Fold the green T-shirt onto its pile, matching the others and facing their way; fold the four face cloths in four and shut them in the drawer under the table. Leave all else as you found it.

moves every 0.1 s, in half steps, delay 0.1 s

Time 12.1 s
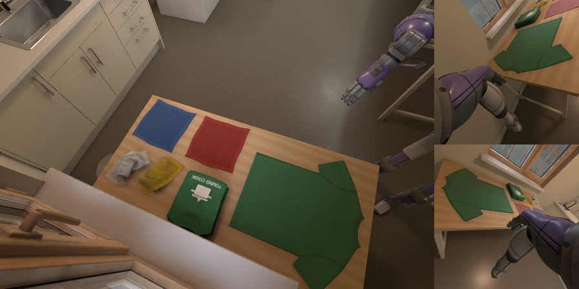C564 R630694395500600500413500451096t515488623i521606624m504606625r487607622e697664463 L679709298500600500587500549096t515512623i521394624m504394625r487393622e749715320

B491480513
B491482512
B493484510
B494487508
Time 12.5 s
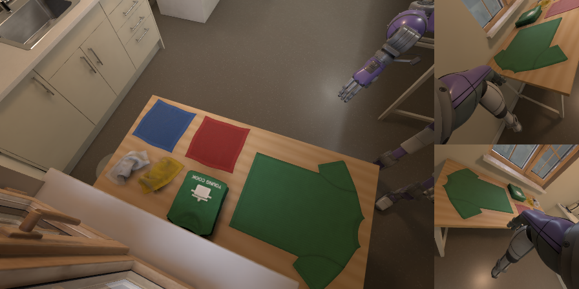C564 R628694399500600500415500448096t515488623i521606624m504606625r487607622e693664470 L680709305500600500585500553096t515512623i521394624m504394625r487393622e750715329

B495490506
B496492505
B497494503
B499497502
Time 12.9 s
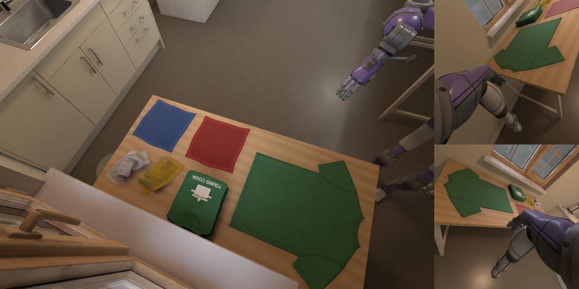C564 R627694401500600500416500446096t515488623i521606624m504606625r487607622e691664473 L681709308500600500584500554096t515512623i521394624m504394625r487393622e750715333

hold
B500499501
B500496502
B499493503
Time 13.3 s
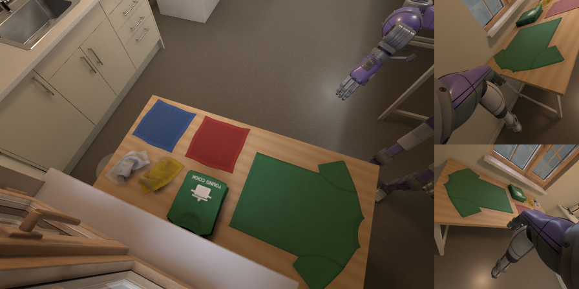C564 R626694401500600500416500446096t515488623i521606624m504606625r487607622e690664473 L681709308500600500584500554096t515512623i521394624m504394625r487393622e750715333

B499492504
B499490505
B499488506
B499486507
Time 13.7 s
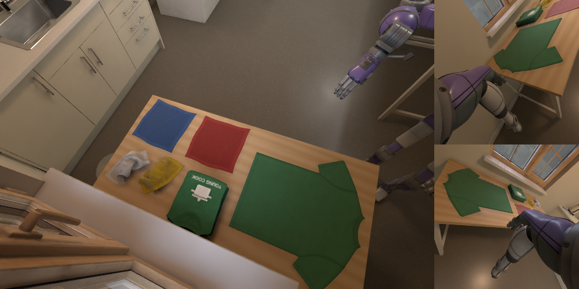C564 R624694403500600500417500445096t515488623i521606624m504606625r487607622e687664476 L680709310500600500583500556096t515512623i521394624m504394625r487393622e749715337

B499484508
B499481509
B498480510
B498478511
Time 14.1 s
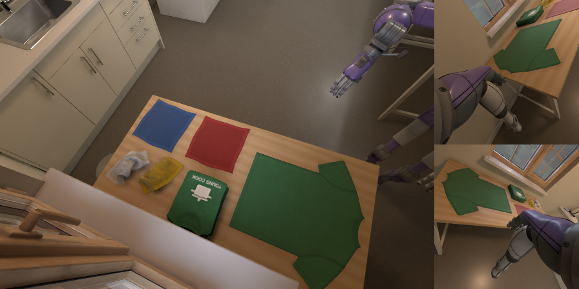C564 R620694406500600500418500443096t515488623i521606624m504606625r487607622e682664479 L678709314500600500582500557096t515512623i521394624m504394625r487393622e746715342

B498477511
B498475512
B498473513
B498472514
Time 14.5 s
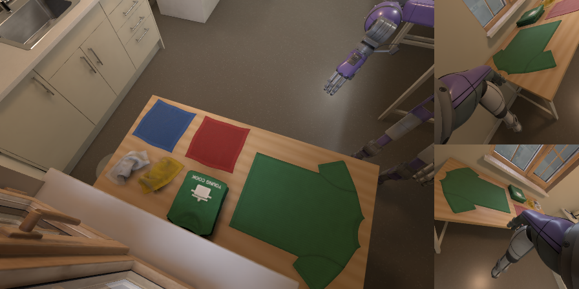C564 R614694410500600500420500440096t515488623i521606624m504606625r487607622e671664487 L675709321500600500580500561096t515512623i521394624m504394625r487393622e742715352

B498471515
B498469516
B498467516
B498466517
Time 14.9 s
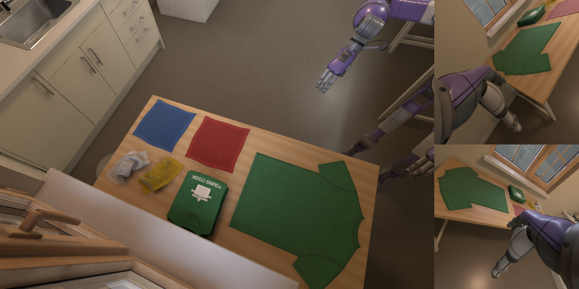C564 R606694415500600500423500436096t515488623i521606624m504606625r487607622e659664494 L671709328500600500577500564096t515512623i521394624m504394625r487393622e736715363

B498466517
B497465518
B497463518
B498462519
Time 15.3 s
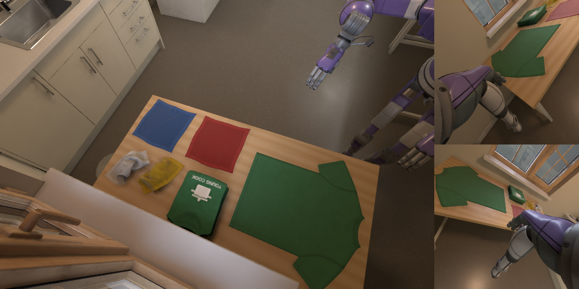C564 R596694419500600500427500432096t515488623i521606624m504606625r487607622e645664502 L666709337500600500573500568096t515512623i521394624m504394625r487393622e729715375

B498462519
B497461519
B497461519
B497460520
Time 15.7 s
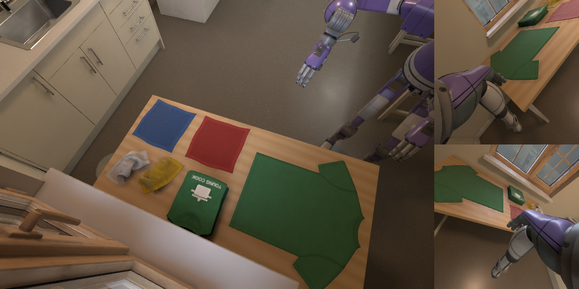C564 R585694424500600500431500428096t515488623i521606624m504606625r487607622e629664510 L660709346500600500569500572096t515512623i521394624m504394625r487393622e720715388

B497459521
B498459521
B498460520
B497459520
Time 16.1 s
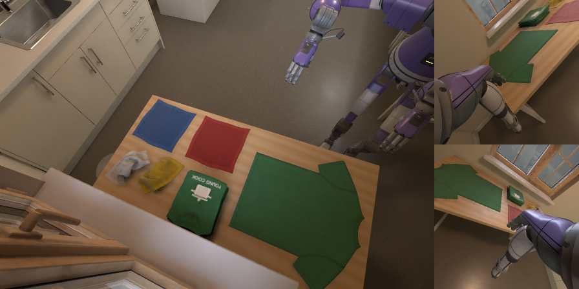C564 R575694428500600500435500424096t515488623i521606624m504606625r487607622e616664515 L654709354500600500565500576096t515512623i521394624m504394625r487393622e713715398

B497460520
B497460520
B497460520
B498460520
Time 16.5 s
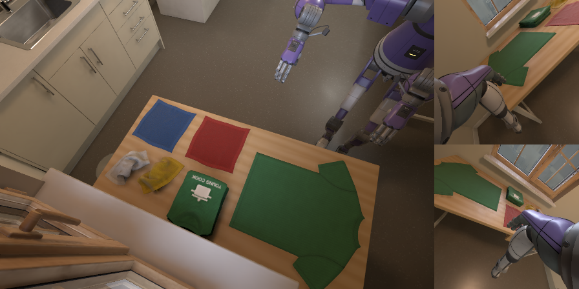C564 R562694432500600500440500420096t515488623i521606624m504606625r487607622e595664522 L646709364500600500560500580096t515512623i521394624m504394625r487393622e700715413

B498461520
B497462519
B497463518
B498463518
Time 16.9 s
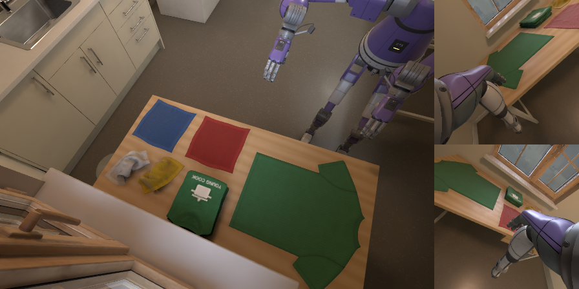C564 R550694435500600500445500416096t515488623i521606624m504606625r487607622e578664527 L638709372500600500555500584096t515512623i521394624m504394625r487393622e690715424

B498464518
B498465518
B497467517
B497468516
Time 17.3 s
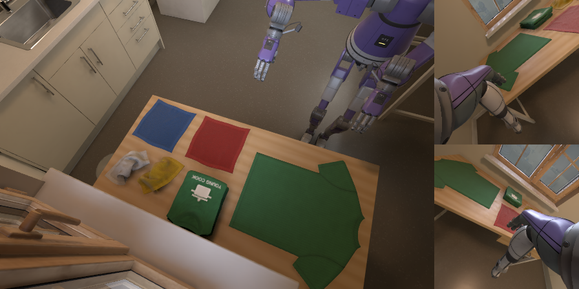C564 R539694437500600500450500414096t515488623i521606624m504606625r487607622e562664530 L630709378500600500550500587096t515512623i521394624m504394625r487393622e680715433

B498469515
B498470514
B498471514
B498473514
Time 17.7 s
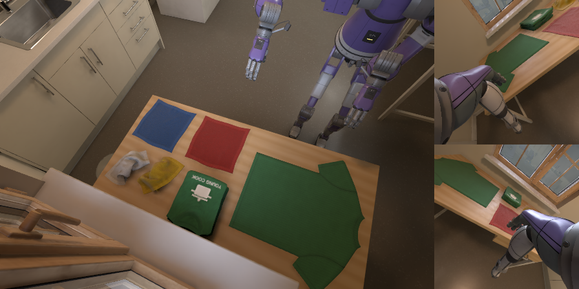C564 R530694438500600500454500411096t515488623i521606624m504606625r487607622e549664532 L624709384500600500546500589096t515512623i521394624m504394625r487393622e670715441

B498475513
B498477512
B499479510
B499480510
